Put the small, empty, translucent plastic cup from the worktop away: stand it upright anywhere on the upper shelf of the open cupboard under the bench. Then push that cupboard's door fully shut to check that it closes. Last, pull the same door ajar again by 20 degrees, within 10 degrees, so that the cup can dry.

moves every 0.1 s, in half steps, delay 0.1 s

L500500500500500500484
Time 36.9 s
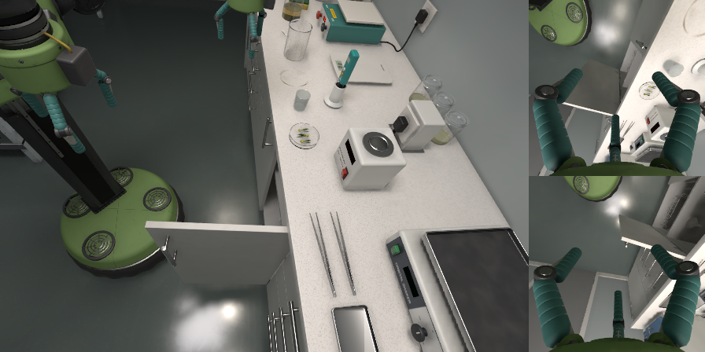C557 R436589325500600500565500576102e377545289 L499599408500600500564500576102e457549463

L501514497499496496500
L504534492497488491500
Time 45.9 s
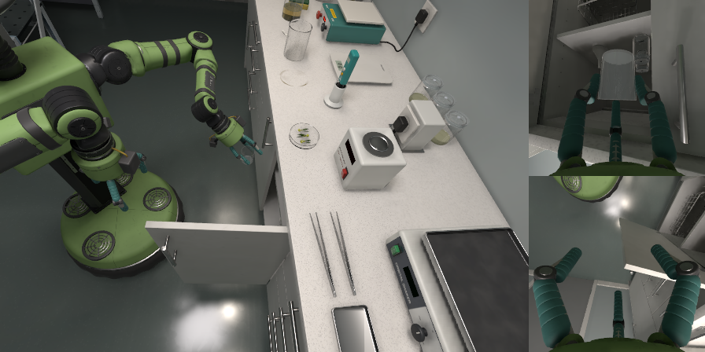C557 R436641325500600500565500576102e377597289 L512690391570569481489537592054e460647471

hold
hold
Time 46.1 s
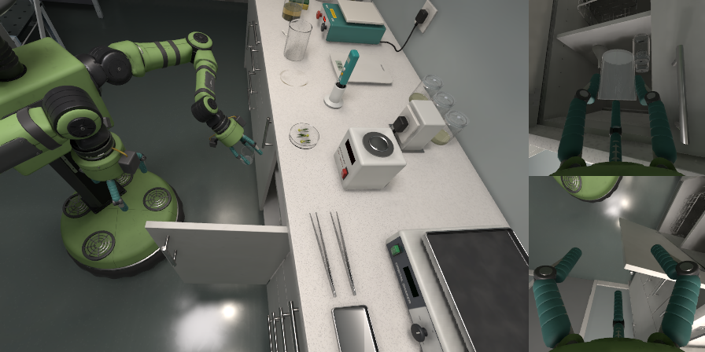C557 R436641325500600500565500576102e377597289 L512691391570569481489537592054e460647471

R500502500 L521520493500498500500
L543540484500496500500
L571566472500492500500
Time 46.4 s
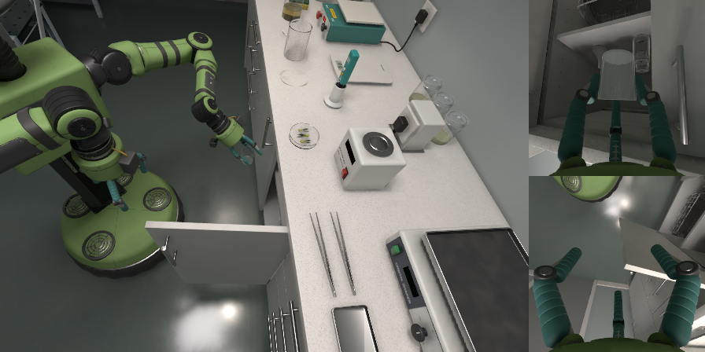C557 R435641325500600500565500576102e377597289 L514692391570569482488537592054e460650469

L588580467500490500500
L597592464500490500500
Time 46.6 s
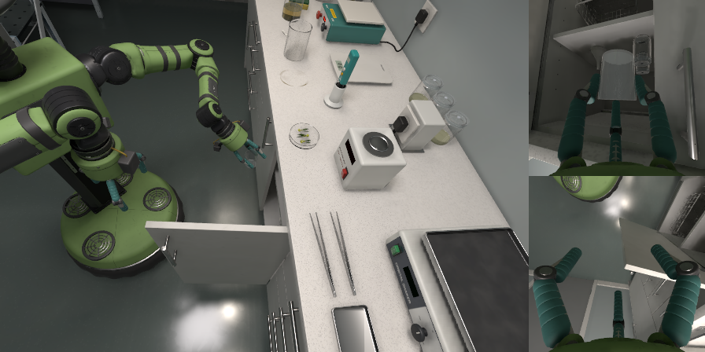C557 R435641325500600500565500576102e377597289 L519697389571569483486537592054e461658464

L599596463501492497500e513582420
L598600465501494497500
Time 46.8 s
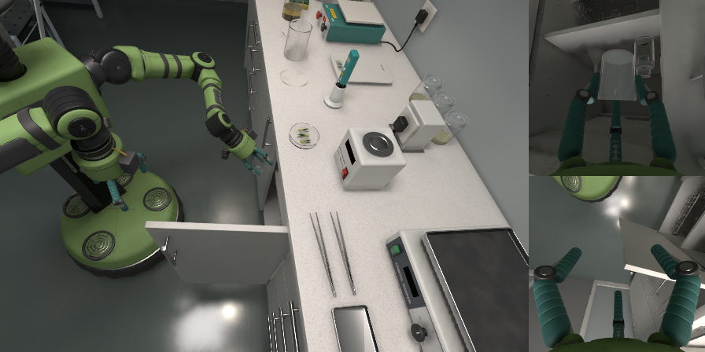C557 R436641325500600500565500576102e377597289 L527704386571569485483537592054e462666458

L597602468499494498500
L597606474
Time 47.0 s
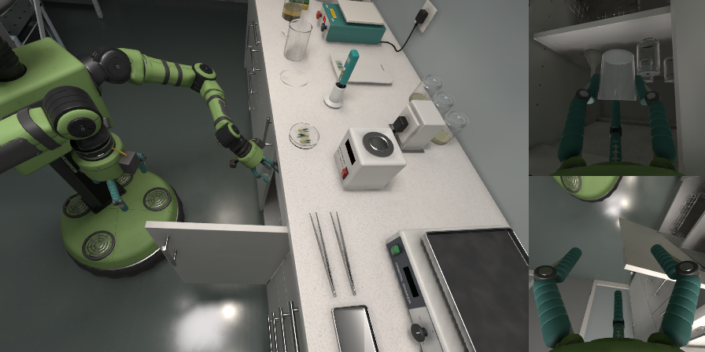C557 R435641325500600500565500576102e377597289 L535712383571569487482536591054e463671451

L596606479500498500500
L602598483
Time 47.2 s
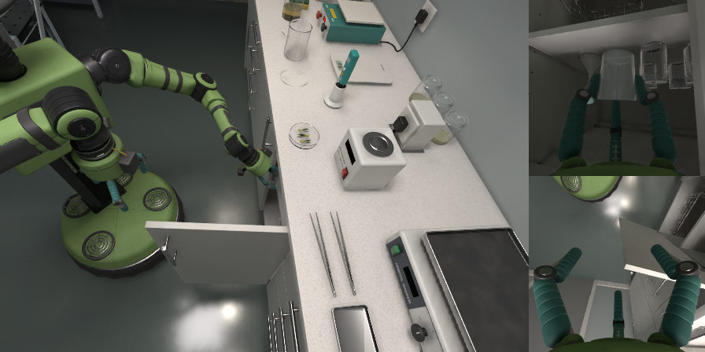C557 R436641325500600500565500576102e377597289 L543721381572569488480537591054e464675444

L605584486
L601566488
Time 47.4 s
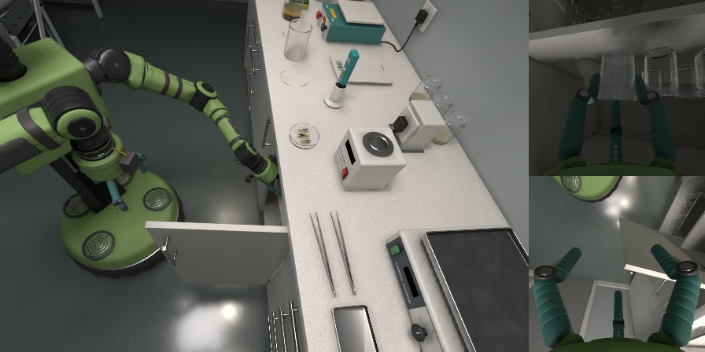C557 R436641325500600500565500576102e377597289 L551729379571569488480536591054e465677436

L588552492
L563538494
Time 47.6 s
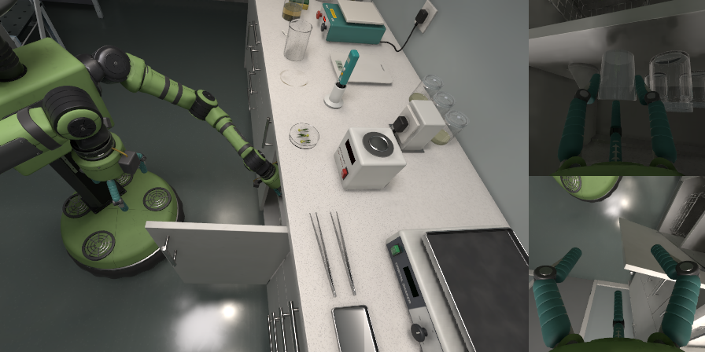C557 R436641325500600500565500576102e377597289 L559734378571569488480536591054e466677427

L539532498
L518520498
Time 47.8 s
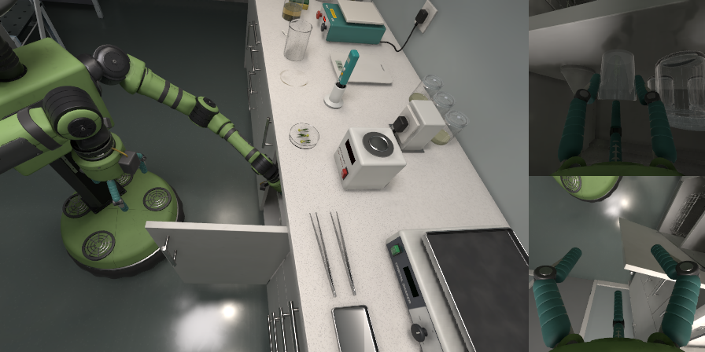C557 R436641325500600500565500576102e377597289 L564737378571569488481536591054e467676420

hold
L503504501
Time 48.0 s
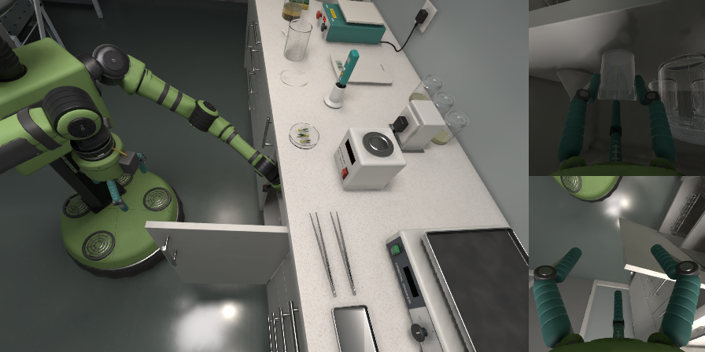C557 R436641325500600500565500576102e377597289 L565739378572569488481536591054e467676418

hold
hold
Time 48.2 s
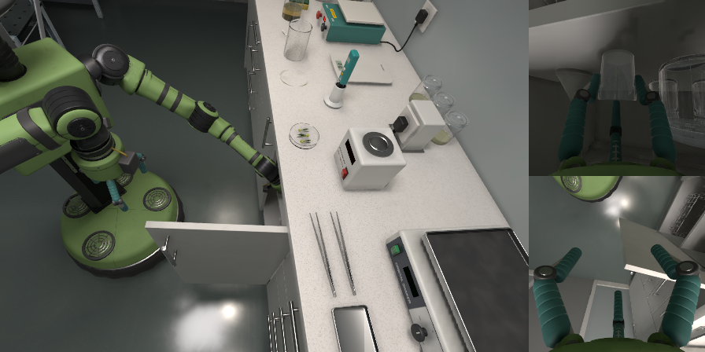C557 R435641325500600500565500576102e377597289 L565739378572569488481536591054e467676417

hold
L500504500500500500526
hold
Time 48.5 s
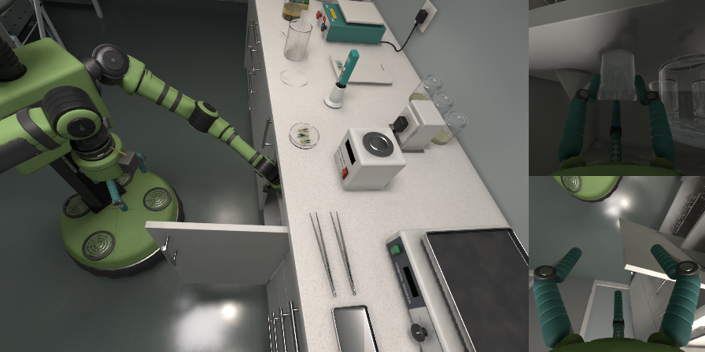C557 R435641325500600500565500576102e377597289 L565739378572569488481536591055e467676417

hold
hold
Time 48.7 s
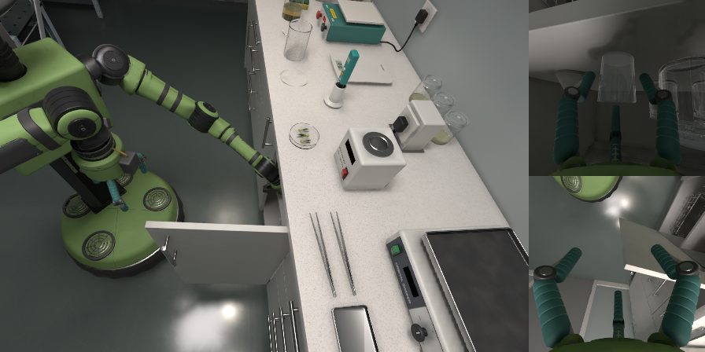C557 R436641325500600500565500576102e377597289 L565740378572569488481536591080e467676417

hold
Le507488502
hold
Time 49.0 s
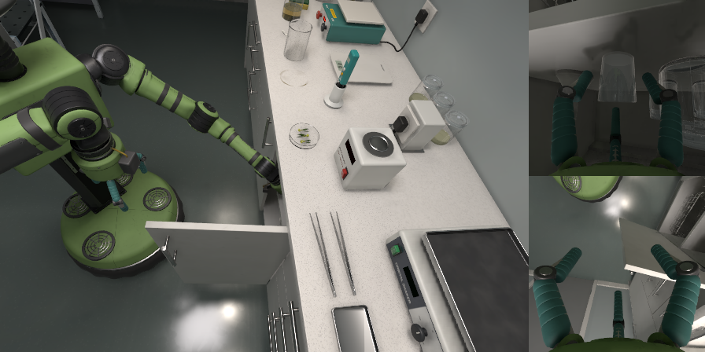C557 R435641325500600500565500576102e377597289 L565740378572569488481536591080e467676417

L503498501e512480504
Le512482504
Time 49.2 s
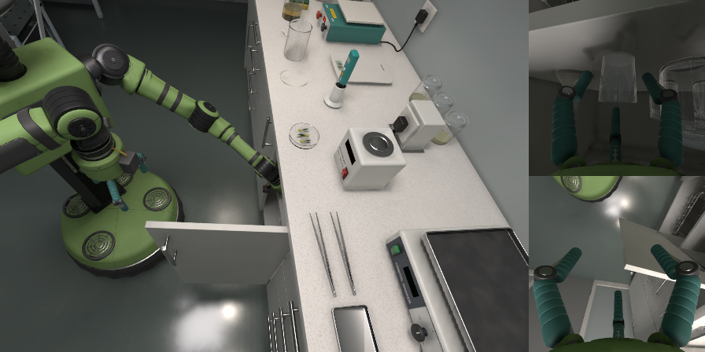C557 R436641325500600500565500576102e377597289 L565739378572569488481536591080e468674417

L497496503
L480480504e509484552
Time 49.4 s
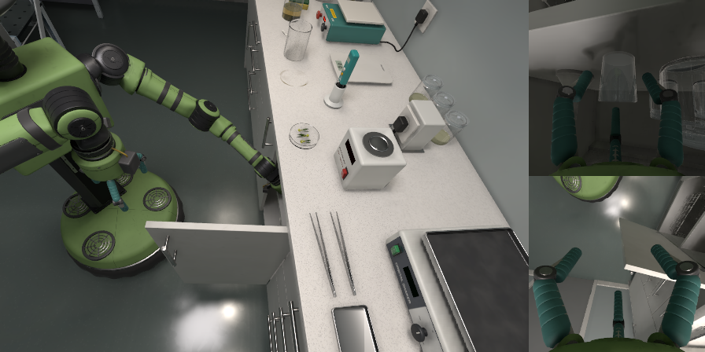C557 R435641325500600500565500576102e377597289 L565739378572569488481536591080e469673418

L455462504
L425446502502498499500
